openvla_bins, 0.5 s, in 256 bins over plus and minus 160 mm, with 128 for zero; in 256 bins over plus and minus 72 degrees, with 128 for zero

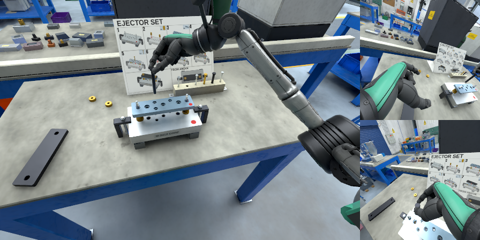R -74 -150 468, -69 69 23, -46 -66 59, 4, tips 16 33 124, 16 58 125, 7 45 63, -10 42 56, -22 42 51. L -442 -41 354, 77 19 61, 33 70 -64, 54, tips 15 0 124, 15 -93 126, 6 -44 74, -10 -40 66, -22 -39 60. Base. Head -15 39. Camera 479, 4 -68 -73

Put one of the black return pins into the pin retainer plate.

114 152 121 128 118 117 0 128 128 128 128 128 128 128 128 128 128 128 128 128 128 128 128 128 128 128 128 128 143 128 128 128 128 128 128 128 128 128 128 128 128 128 128 128 128 128 128 128 128
